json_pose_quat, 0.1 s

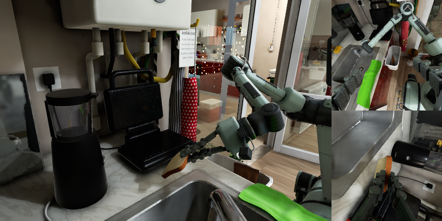R 680 -312 112, 60 -63 -50, 35 -36 87, 8. L 321 16 407, 31 -72 -62, -92 -38 -1, 116. Camera 1073 37 418, -63 -71 -31, -75 66 1
{"right": {"position": [0.680, -0.312, 0.112], "rotation": [0.464, 0.803, 0.324, 0.186], "gripper": 0.008}, "left": {"position": [0.321, 0.016, 0.407], "rotation": [0.237, 0.746, -0.503, 0.366], "gripper": 0.116}}

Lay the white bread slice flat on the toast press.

{"right": {"position": [0.672, -0.340, 0.139], "rotation": [0.473, 0.807, 0.305, 0.178]}}
